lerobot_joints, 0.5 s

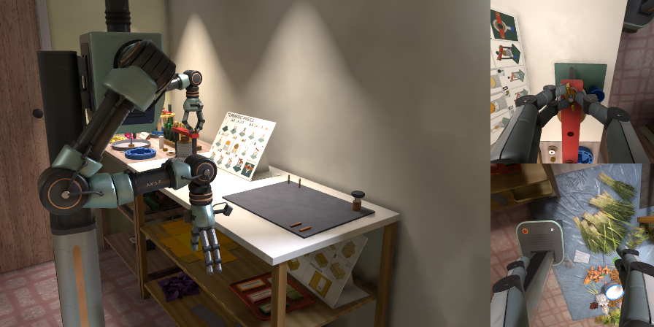R joints -45 6 140 1 -96 94, 185 -260 898, 0 -6 -100, 1 -100 6, 126, tips 0 -75 146, 12 74 147, -12 74 147. L joints 22 60 73 56 -103 -7, 453 621 1057, 0 0 -100, -99 -13 0, 7, tips 0 12 145, 12 -13 147, -12 -10 146. Torso joints 829. Base. Camera -140 -1202 1426, 41 87 -27, 91 -42 1
{"right_j1.pos": -44.6, "right_j2.pos": 5.8, "right_j3.pos": 140.4, "right_j4.pos": 0.7, "right_j5.pos": -95.6, "right_j6.pos": 93.6, "right_grip.pos": 100, "right_thumb_x.pos": 0.0, "right_thumb_y.pos": -74.9, "right_thumb_z.pos": 145.6, "right_index_x.pos": 11.5, "right_index_y.pos": 73.7, "right_index_z.pos": 146.7, "right_middle_x.pos": -11.5, "right_middle_y.pos": 73.7, "right_middle_z.pos": 146.7, "left_j1.pos": 21.7, "left_j2.pos": 60.0, "left_j3.pos": 73.2, "left_j4.pos": 55.5, "left_j5.pos": -102.6, "left_j6.pos": -7.2, "left_grip.pos": 6, "left_thumb_x.pos": 0.0, "left_thumb_y.pos": 12.5, "left_thumb_z.pos": 145.1, "left_index_x.pos": 11.5, "left_index_y.pos": -13.3, "left_index_z.pos": 146.8, "left_middle_x.pos": -11.5, "left_middle_y.pos": -10.0, "left_middle_z.pos": 146.2, "t1.pos": 829.0, "forward.pos": 0.0, "left.pos": 0.0, "turn_left.pos": 0.0}

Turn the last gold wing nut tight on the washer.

{"right_j1.pos": -44.8, "right_j2.pos": 6.7, "right_j3.pos": 140.3, "right_j4.pos": 1.4, "right_j5.pos": -95.3, "right_j6.pos": 94.3, "right_grip.pos": 100, "right_thumb_x.pos": 0.0, "right_thumb_y.pos": -74.9, "right_thumb_z.pos": 145.6, "right_index_x.pos": 11.5, "right_index_y.pos": 73.6, "right_index_z.pos": 146.8, "right_middle_x.pos": -11.5, "right_middle_y.pos": 73.6, "right_middle_z.pos": 146.8, "left_j1.pos": 21.5, "left_j2.pos": 60.2, "left_j3.pos": 74.0, "left_j4.pos": 55.7, "left_j5.pos": -102.8, "left_j6.pos": -53.3, "left_grip.pos": 0, "left_thumb_x.pos": 0.0, "left_thumb_y.pos": -11.2, "left_thumb_z.pos": 132.4, "left_index_x.pos": 11.5, "left_index_y.pos": 7.7, "left_index_z.pos": 137.0, "left_middle_x.pos": -11.5, "left_middle_y.pos": 5.8, "left_middle_z.pos": 139.4, "t1.pos": 829.1, "forward.pos": 0.0, "left.pos": -0.1, "turn_left.pos": 0.0}
